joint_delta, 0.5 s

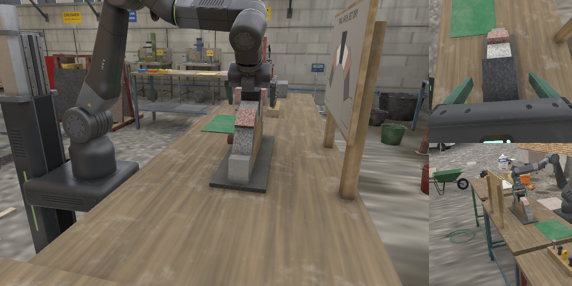R joints 7 32 62 35 88 84, 597 14 179, 3 58 -82, 100 -5 0, 110. Torso joints 329. Base. Camera 654 -828 333, -18 93 -32, 98 19 1

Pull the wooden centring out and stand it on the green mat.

R515483451491559523501 B500500500
